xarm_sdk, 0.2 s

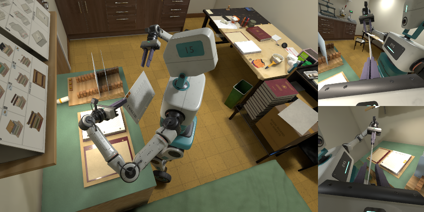R 328 -117 384, -8 89 -45, 87 -15 -46, 31. L 353 171 337, -31 -90 -30, -88 15 45, 2. Base. Camera 74 730 1151, 8 -59 -80, -95 -28 12
right.set_servo_cartesian([327.7, -116.9, 383.5, -134.0, -50.2, 41.5])
right.set_gripper_position(206)
left.set_servo_cartesian([353.5, 171.0, 336.9, 123.7, -57.2, -48.3])
left.set_gripper_position(12)
base.move(0.0, 0.0, 0.0)

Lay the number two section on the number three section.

right.set_servo_cartesian([327.6, -116.8, 383.6, -134.1, -50.2, 41.5])
left.set_servo_cartesian([353.3, 170.9, 337.7, 123.2, -57.4, -47.8])
left.set_gripper_position(0)
base.move(0.0, 0.0, 2.1)
